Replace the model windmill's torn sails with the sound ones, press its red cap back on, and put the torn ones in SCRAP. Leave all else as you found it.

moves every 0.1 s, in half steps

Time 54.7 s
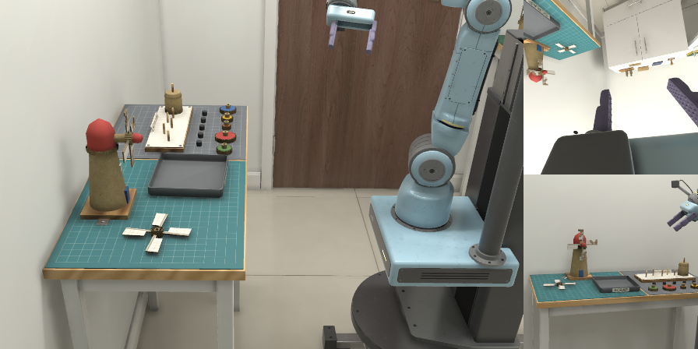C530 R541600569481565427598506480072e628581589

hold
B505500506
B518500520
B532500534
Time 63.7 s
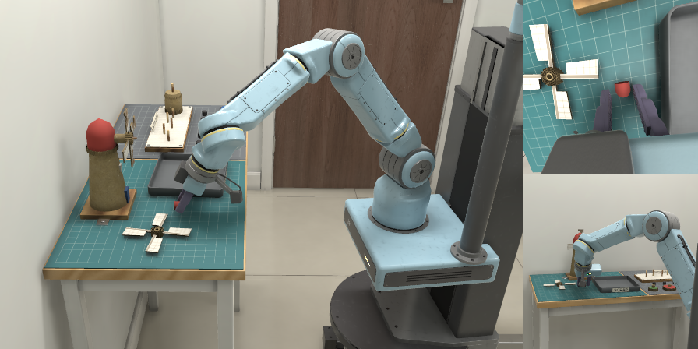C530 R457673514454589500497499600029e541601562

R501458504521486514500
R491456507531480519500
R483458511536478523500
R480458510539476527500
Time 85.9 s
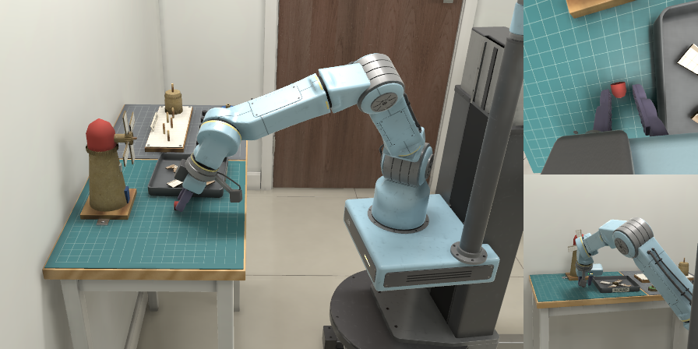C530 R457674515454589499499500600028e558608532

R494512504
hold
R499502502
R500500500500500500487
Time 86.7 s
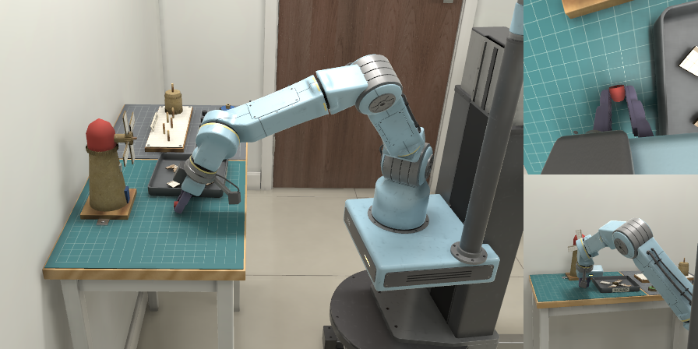C530 R456675515454589499499500600018e557608532

hold
hold
hold
R499490502
R497476501
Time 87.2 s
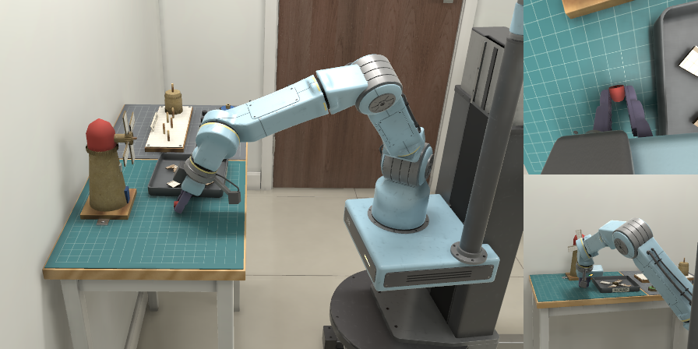C530 R456675515454589499499500600018e557608532

R490450503
R482428504500500500504
R473412510
R466408512
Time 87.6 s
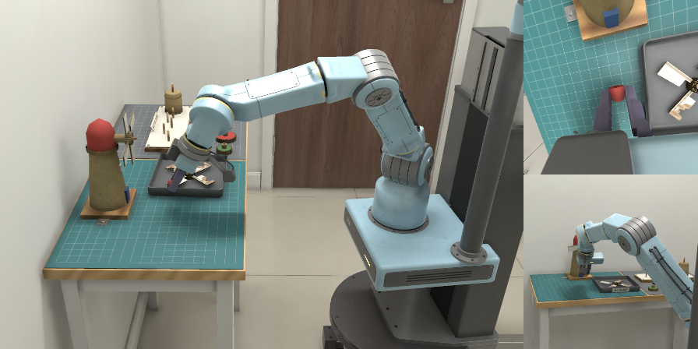C530 R453660517454589500499500600018e555607536

R462404512
R463408510500498500500
R464428506
R466448505
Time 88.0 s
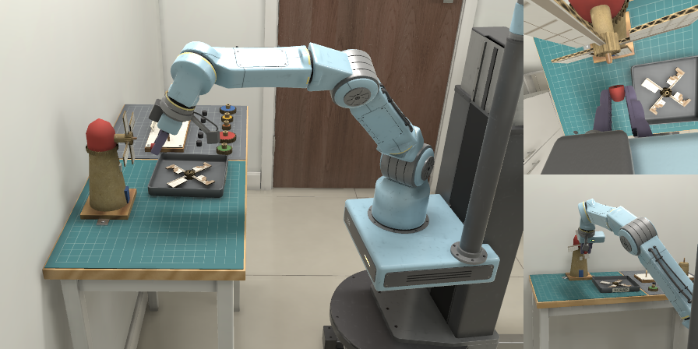C530 R446642519454589499498500600018e546609541

R474472502
R485488501
R494498500
hold
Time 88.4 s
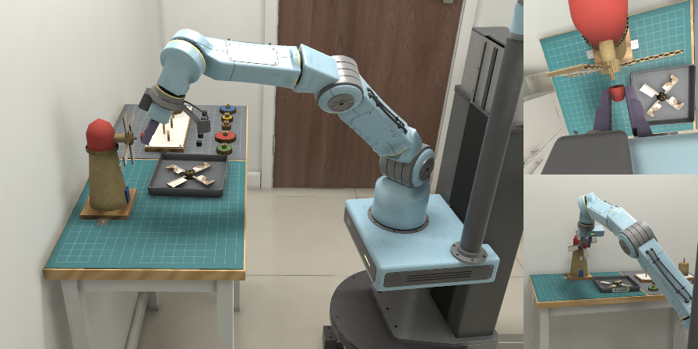C530 R441636519454589499498500600018e540612542

R500500500
hold
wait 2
R496500499
R493500495
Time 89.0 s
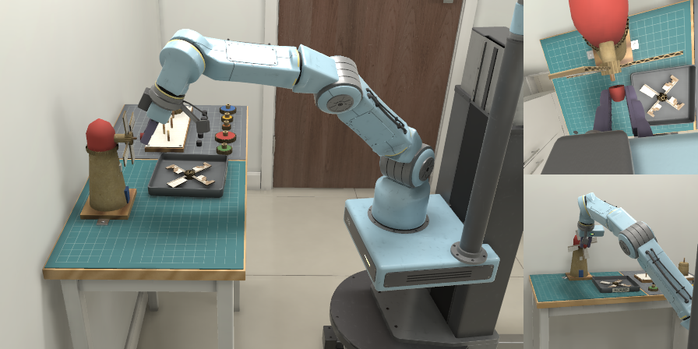C530 R441636519454589499498500600018e540613542

R491500495
R491498497
R488500498
R487500500
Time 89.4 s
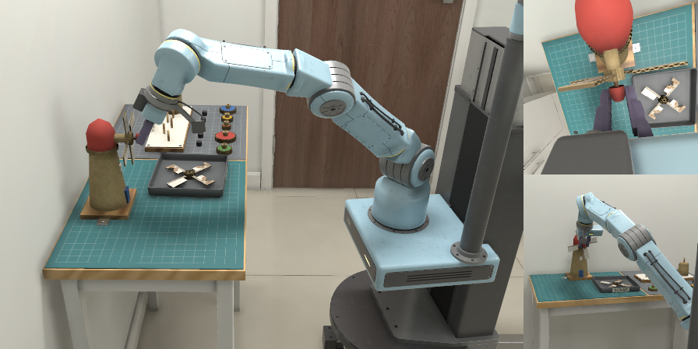C530 R439636519454589499498500600018e536615542

R487500502
R487500500
R489500500
R487500500
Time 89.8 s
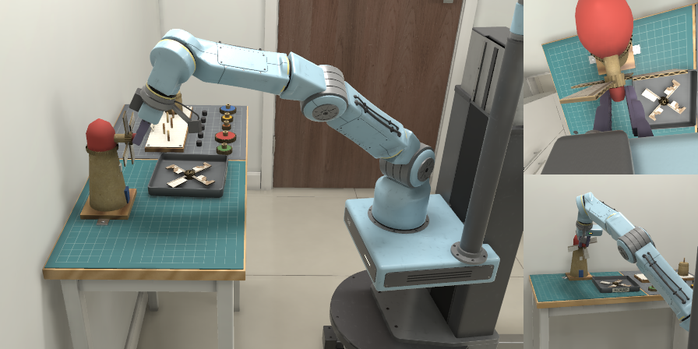C530 R437636519455589499499500600018e533618543

R483500500
R498500499499498502500
hold
hold
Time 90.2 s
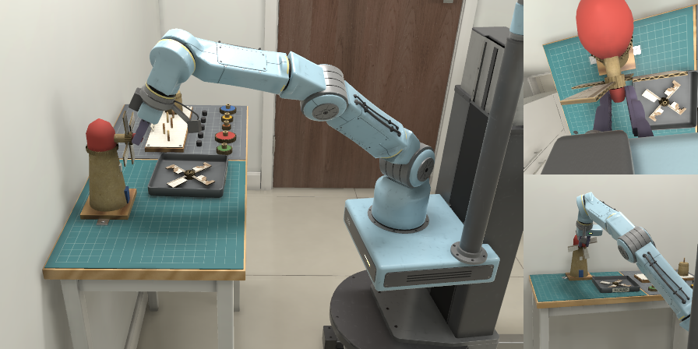C530 R437636519455589499498501600018e533618543

hold
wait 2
R502500501
hold
R504500501502500501500
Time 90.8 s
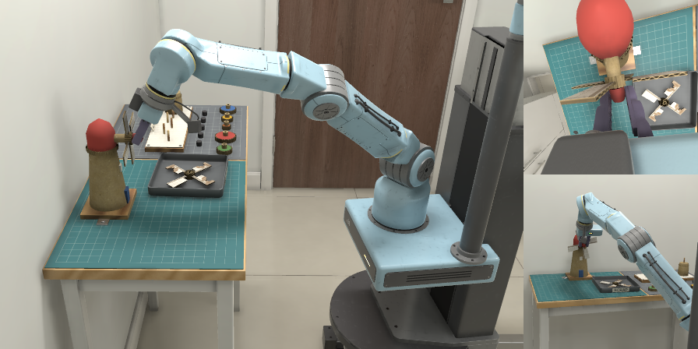C530 R437636519454589499498500600018e533618543

hold
hold
R500500500500500500500
hold
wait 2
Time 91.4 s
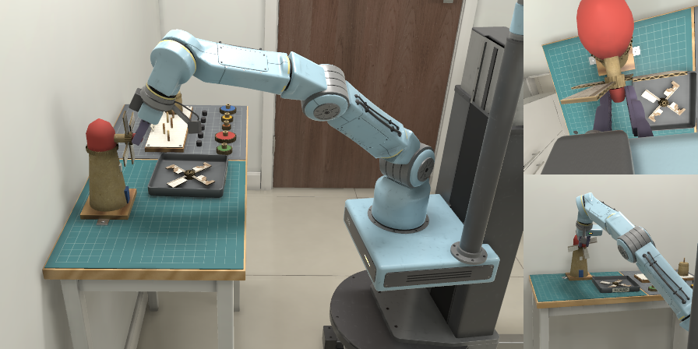C530 R437636519454589499498500600018e534618543

R502500501500500500513
hold
hold
hold
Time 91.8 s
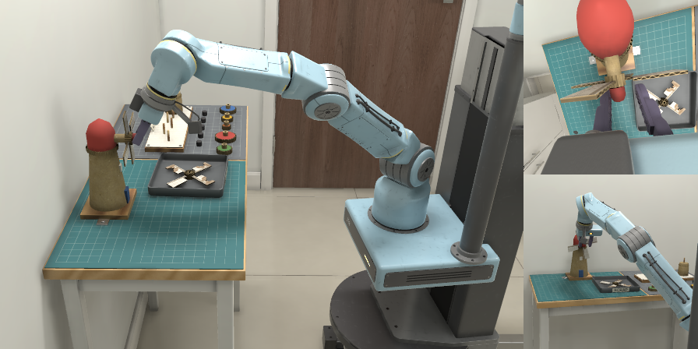C530 R437636519454589499498500600032e534617543

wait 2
R501498498
R504496495
R510488495
R520476498498500499518
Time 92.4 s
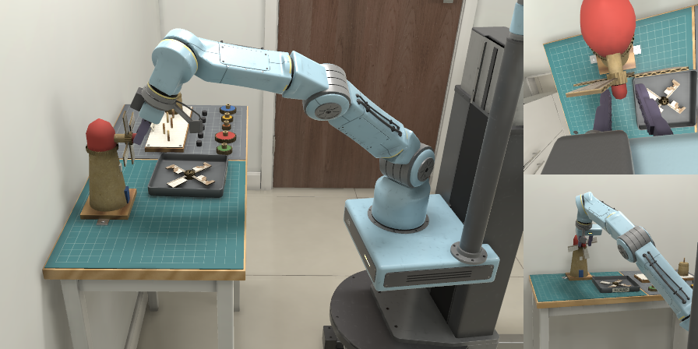C530 R438635518454589499498500600032e534617543

R540458501
R559446502
R577438504
R578444506
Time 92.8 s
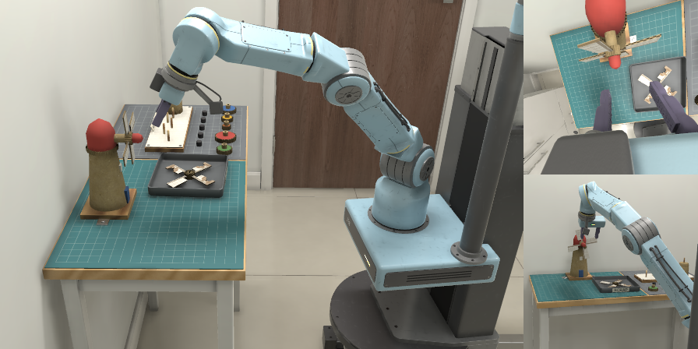C530 R450624518454589498498501600050e546607544

R564456504
R537474502
R515490501
R506498500
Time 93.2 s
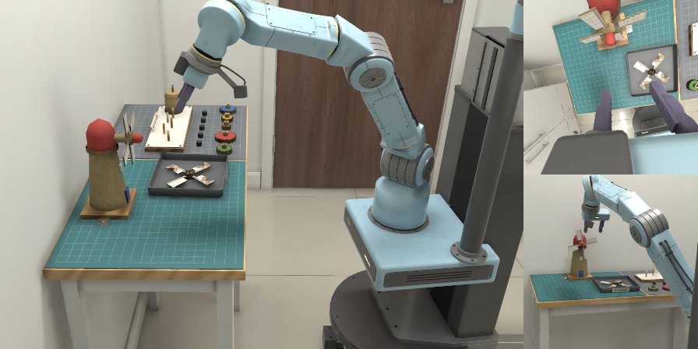C530 R460617519454589498498501600050e555601545

hold
hold
hold
hold
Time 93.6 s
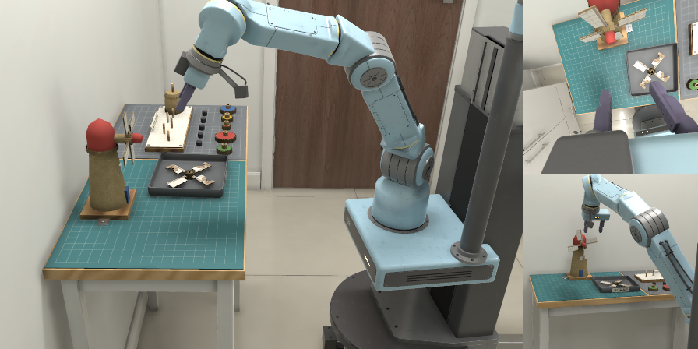C530 R460617519454589499498501600050e556601545

hold
hold
hold
hold
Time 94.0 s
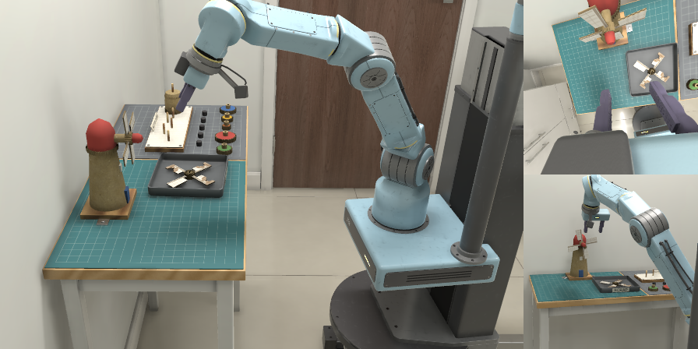C530 R460617519454589499498501600050e555601545

done
